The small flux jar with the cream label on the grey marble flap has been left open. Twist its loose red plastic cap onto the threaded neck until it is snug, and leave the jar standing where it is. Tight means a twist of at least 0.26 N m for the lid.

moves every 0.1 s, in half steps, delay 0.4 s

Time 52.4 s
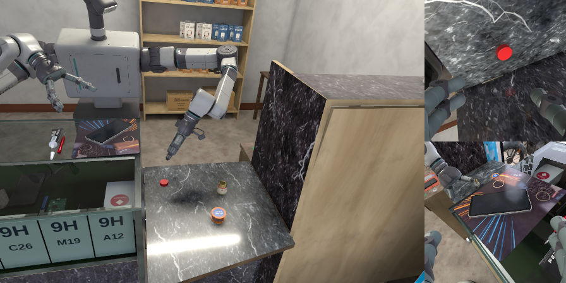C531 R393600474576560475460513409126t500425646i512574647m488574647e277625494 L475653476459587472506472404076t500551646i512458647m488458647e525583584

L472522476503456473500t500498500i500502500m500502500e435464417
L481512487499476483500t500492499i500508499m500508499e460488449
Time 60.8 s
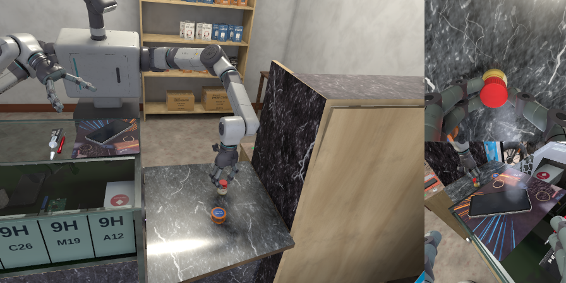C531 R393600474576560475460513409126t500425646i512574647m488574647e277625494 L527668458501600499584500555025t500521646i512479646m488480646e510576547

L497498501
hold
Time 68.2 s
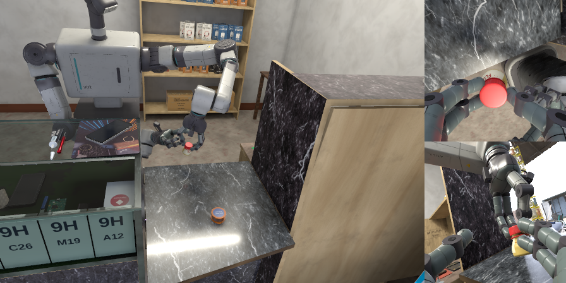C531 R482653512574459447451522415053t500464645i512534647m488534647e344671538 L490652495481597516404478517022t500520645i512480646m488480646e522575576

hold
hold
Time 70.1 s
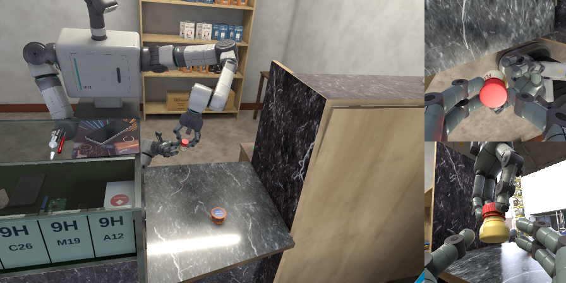C531 R482661503570455444438501422048t500467645i512533647m488533647e349669536 L486651500479596519403477509022t500520645i512480646m488480646e523575578

Rt500505500i500495500m500495500
Rt500505500i500495500m500495500
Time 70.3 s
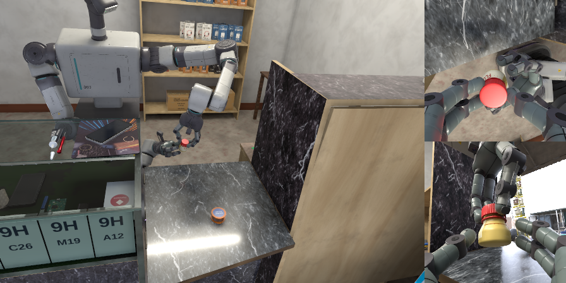C531 R483660502570456444438501422047t500468645i512532647m488532647e350668535 L486651500479596519403477509022t500520645i512480646m488480646e523576578

Rt500505500i500495500m500495500
Rt500505500i500495500m500495500
Rt500505500i500495500m500495500
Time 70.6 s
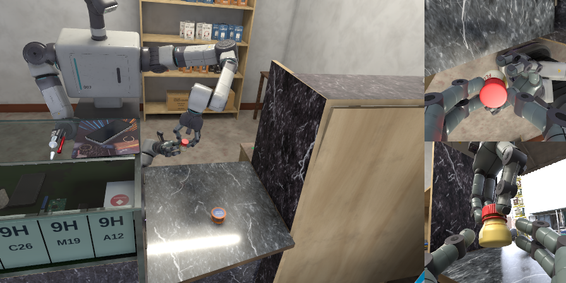C531 R483660502570456444438501422047t500467645i512532647m488532647e350668535 L486651500479596519403477509022t500520645i512480646m488480646e523576578

Rt500505500i500495500m500495500
Rt500501500i500495500m500499500
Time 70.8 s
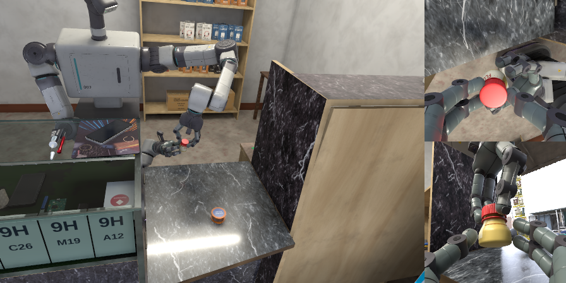C531 R483660502570456444438501422042t500470646i512529647m488529647e350668535 L486651500479596519403477509022t500520645i512480646m488480646e523576578

Rt500499500i500495500
Rt500505499i500497499m500496499
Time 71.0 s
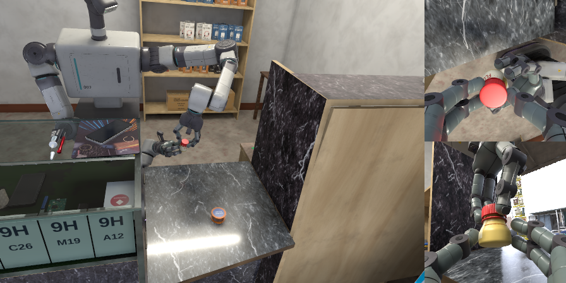C531 R483660502570456444438501422035t500474645i512526647m488526647e350668535 L486651500479596519403477509022t500520645i512480646m488480646e523576578

Rt500515495i500491497m500489497
Rt500521492i500488495m500485495
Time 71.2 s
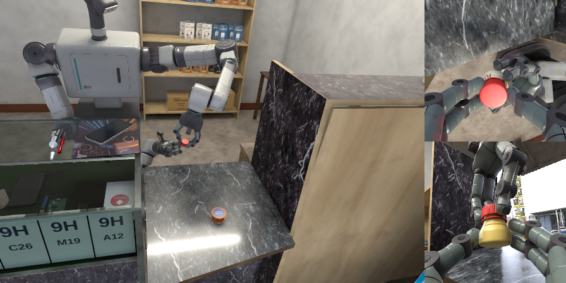C531 R483660502570456444438501422031t500475646i512523647m488524647e350668535 L486651500479596519403477509022t500520645i512480646m488480646e523576578

Rt500516494i500489496m500488496
Rt500517494i500487496m500486496
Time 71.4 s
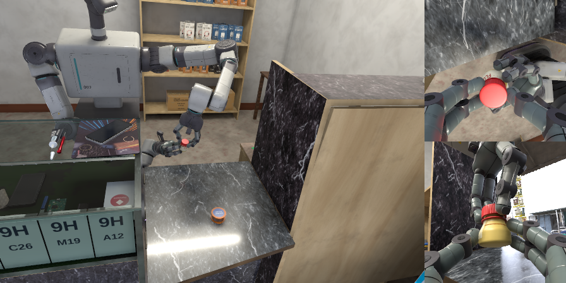C531 R483660502570456444438501422031t500475646i512521647m488524647e350668535 L486651500479596519403477509022t500520645i512480646m488480646e523576578

hold
hold
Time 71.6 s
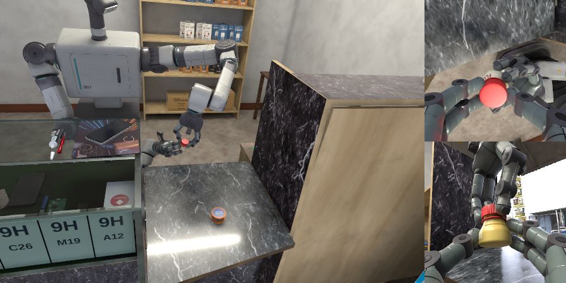C531 R483660502570456444438501422028t500477645i512521647m488523647e350668535 L486651500479596519403477509022t500520645i512480646m488480646e523576578

Lt500478490i500517493m500516494
L497496501498502499500t500477489i500519493m500517494
L499496502495516503500t500476489m500518494
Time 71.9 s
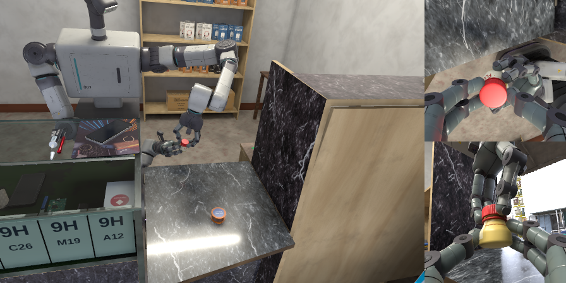C531 R483660502570456444438501422027t500478645i512520646m488522647e350667535 L486651500479596519403476509023t500520645i512480646m488480646e523576578

L499494502492532506500
L499496502491544508500
Rt500520492i500486495m500485495 L499496502489550509500
Rt500522491i500484494m500483494 L499496502489552509500
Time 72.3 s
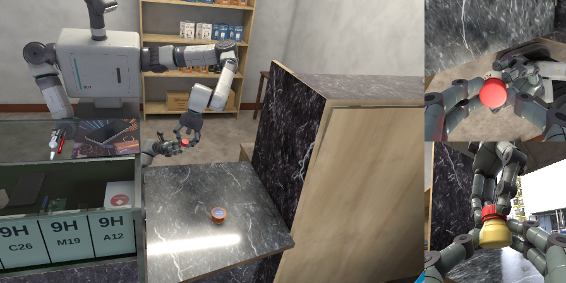C531 R483660502570456444438501422027t500477645i512520646m488522647e350667535 L486651500479596519403476509022t500519645i512480646m488480646e523576578

Rt500525489i500483493m500482493 L499496504488552511500
Ri500484494 L499496502488552511500i500521492m500518493
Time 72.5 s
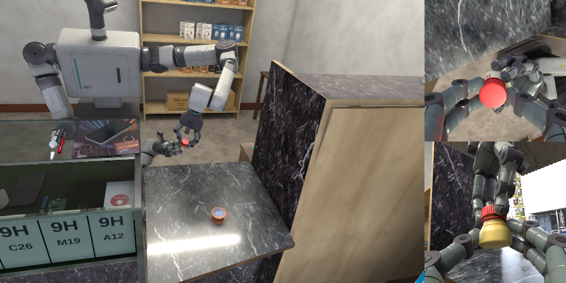C531 R483660502570456444438501422027t500477645i512520646m488522647e350667535 L486651500479596518405475517022t500519645i512480646m488480646e523576578

Rm500484494 L499496502488554511500
Ri500485495 L499494502489550509500
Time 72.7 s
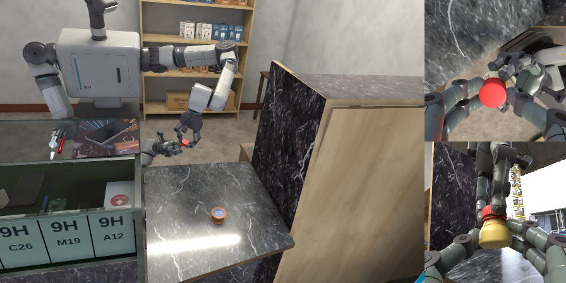C531 R483660502570456444438501422026t500477645i512520646m488521647e350667535 L486651500479596518411473538022t500519645i512479646m488481646e523576578

L497494501489544507500
L497494501492528504500i500522491m500515494
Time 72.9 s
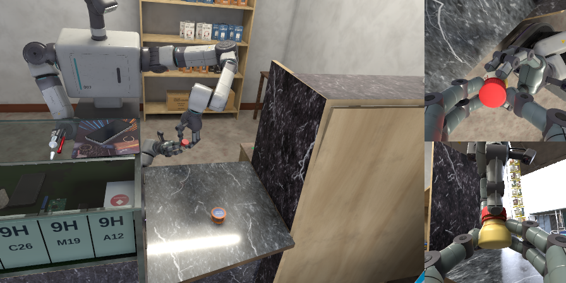C531 R484660502570456444437501422025t500477645i512519645m488520646e350667535 L486651500479596518421472554022t500519645i512479647m488481647e523577578

hold
hold
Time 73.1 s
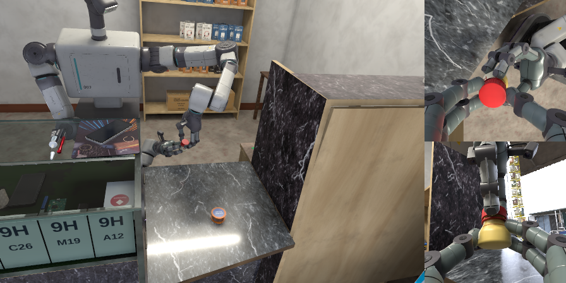C531 R484660502570456443437501422025t500477645i512519645m488520646e350667535 L486652500478596519433471569022t500519645i512479647m488481646e523577578

Rt500519493i500488497m500488496 Lt500479490i500520492m500512495
Rt500507498i500496499m500496499 Lt500481492i500518493m500510496
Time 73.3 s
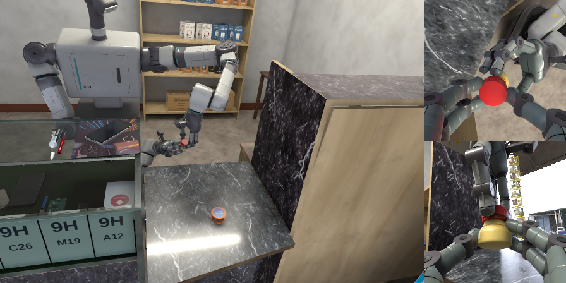C531 R483660502569456443437501422025t500477645i512519645m488520646e350667535 L486652500478596519445472579021t500519645i512479647m488483646e523577579

Rt500499500i500501500m500501500 Lt500483493m500509497
Rt500499500m500501500 Lt500485494m500508497
